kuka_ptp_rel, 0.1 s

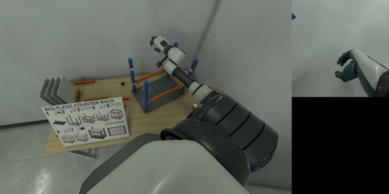R joints 3 45 85 6 -6 25, 562 -528 336, 72 -24 -65, 69 12 71, 23, tips 15 28 125, 23 65 126, 6 66 125, -10 40 66, -21 39 60. Torso joints 461. Base. Head -38 57. Camera 45 -49 809, 42 -33 -84, -62 -78 0

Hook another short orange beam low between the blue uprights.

PTP_REL {A1 -0.80, A2 0.62, A3 1.07, A4 0.75, A5 2.04, A6 -0.78}
GRIP(23.0)
